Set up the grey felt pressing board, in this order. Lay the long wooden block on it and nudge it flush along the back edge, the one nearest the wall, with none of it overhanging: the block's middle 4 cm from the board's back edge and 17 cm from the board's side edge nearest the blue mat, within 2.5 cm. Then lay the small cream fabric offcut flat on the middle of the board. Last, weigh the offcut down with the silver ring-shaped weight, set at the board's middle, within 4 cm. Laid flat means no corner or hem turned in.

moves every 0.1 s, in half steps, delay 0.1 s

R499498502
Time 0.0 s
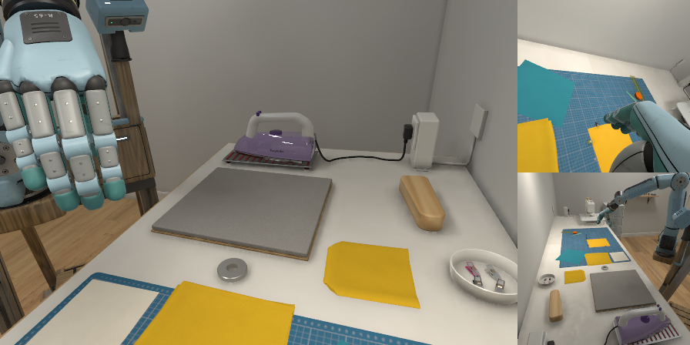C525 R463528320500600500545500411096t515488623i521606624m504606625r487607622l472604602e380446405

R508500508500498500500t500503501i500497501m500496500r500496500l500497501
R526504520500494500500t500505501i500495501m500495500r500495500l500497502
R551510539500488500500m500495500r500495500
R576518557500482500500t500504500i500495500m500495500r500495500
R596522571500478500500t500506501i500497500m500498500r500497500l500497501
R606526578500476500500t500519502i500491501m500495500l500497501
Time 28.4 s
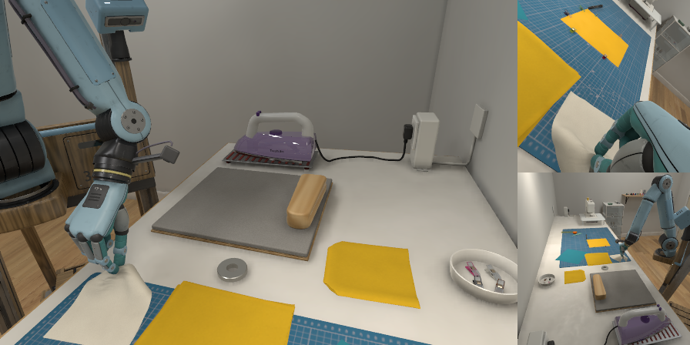C525 R438586358500600500472500404000t515540623i517554624m507545563r490543556l478542551e397451390

R553492602i501493497
R556498608500504500500i501492497
R560500608
R562500606500504500500e559522504
R569500602e566528500
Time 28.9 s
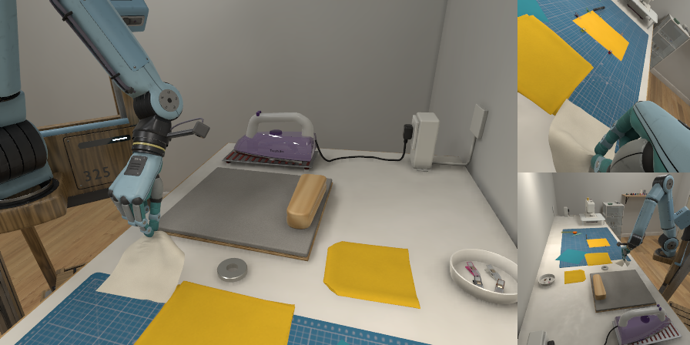C525 R448583378500600500470500405000t515541623i516554624m507545563r490543556l478542551e403453395

R572500597
R579500593502502500500
R583500590
R586500588502502500500
R586500586500502500500
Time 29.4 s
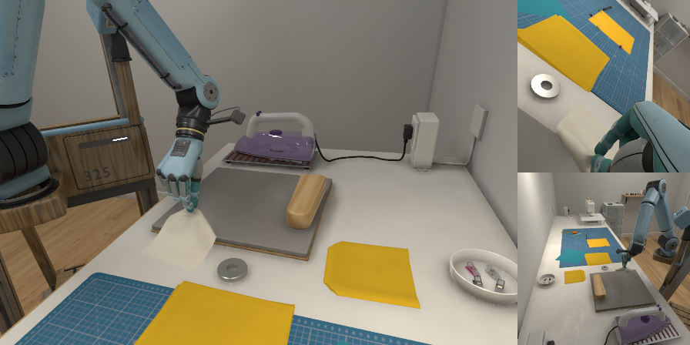C525 R464584398500600500468500405000t515541623i516554624m507545563r490543556l478542551e418459396

R587500583
R587500583500502498500i501494498
R587500583
R579500575501502498500t500497502i500503502m500499512r500497510l501497509
R552500551t500500502i500500502
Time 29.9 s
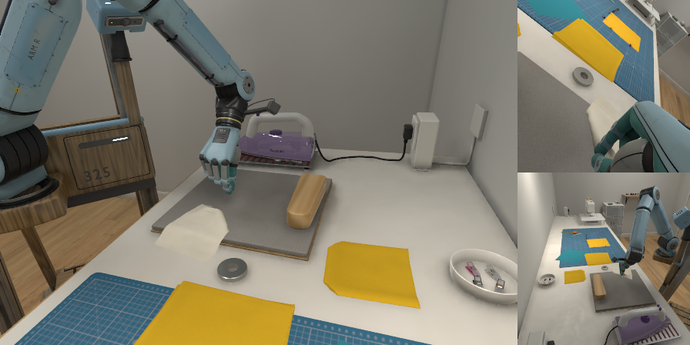C525 R483584416500600500466500406000t515542623i517553624m507545563r490543556l478542551e433469400

Ri500498501
R503498505500500500500t500501500i500497499
Rt500507498i501492497m500500499r500500499l500500499
Rt501511496i502488496m500500497r500500497l501500497
Rt501506498i501494498
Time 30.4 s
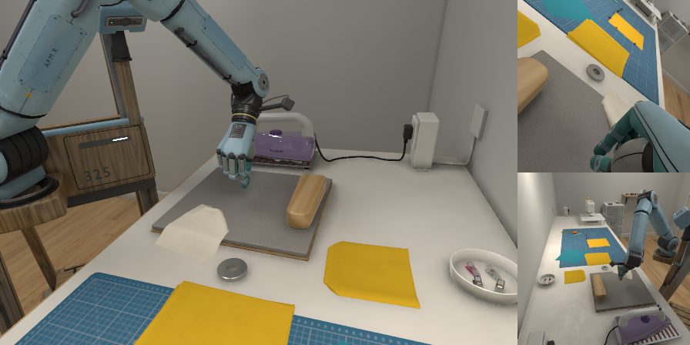C525 R490584422500600500466500406000t515541625i516552626m507544574r490540566l479539560e438474403

R492498494m500500497r500500497l501500497
R481500480t501504499i501495499m500500497l500501498
R463502458m500500497r500501498
R444502434l500501499
R429504417
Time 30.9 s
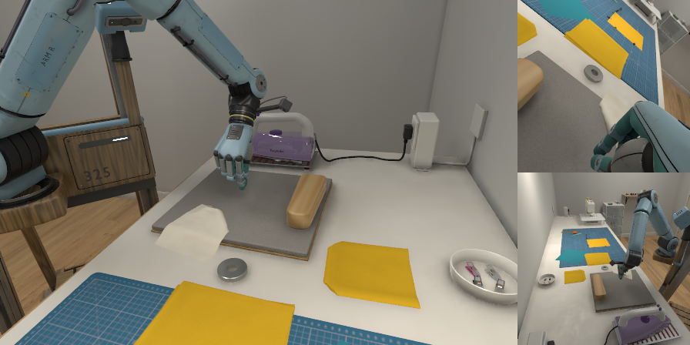C525 R487584419500600500466500406000t515541625i517552626m507544569r490540561l479540555e437472401

R420504405i500496498
R421508407t500504498
R429512415i501496499
R444520436i501496499
R462528456
